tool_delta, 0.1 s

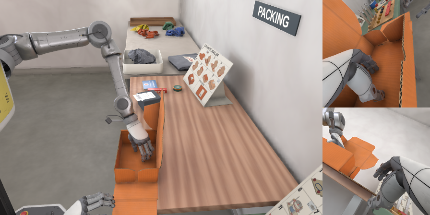R -182 738 568, 85 41 34, 37 -91 16, 59, tips 12 13 134, 25 89 136, 7 89 135, -11 89 131. L -89 738 850, 6 100 3, -64 1 77, 57, tips 13 -14 134, 25 -87 135, 7 -87 135, -11 -88 131. Base. Camera 756, 0 51 86, 100 -1 0

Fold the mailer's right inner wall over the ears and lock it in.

R500499502500500500501t500500500i500500500m500499500r500500500 L501501520500500499485t503483499i499501501m500501500r500500500 B500500500
